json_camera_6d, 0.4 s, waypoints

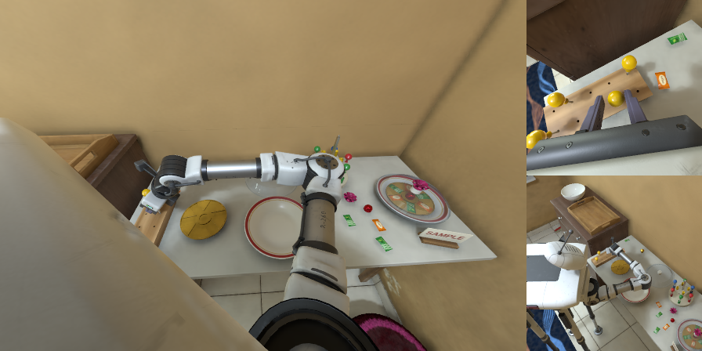R -352 93 569, -62 46 64, 22 -68 70, 36. Base. Head 34 44. Camera 1332, 0 -72 -69
{"arm": {"position": [-0.352, 0.093, 0.569], "rotation": [-0.753, -0.577, -0.315, 0.225, -0.676, 0.702], "gripper": 0.036}, "base": [0.000, 0.000, 0.000], "head": [0.592, 0.766]}

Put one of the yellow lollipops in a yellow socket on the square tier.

{"arm": {"position": [-0.354, 0.094, 0.570], "rotation": [-0.749, -0.581, -0.318, 0.233, -0.680, 0.695], "gripper": 0.020}, "base": [0.000, 0.000, 0.000], "head": [0.584, 0.768]}
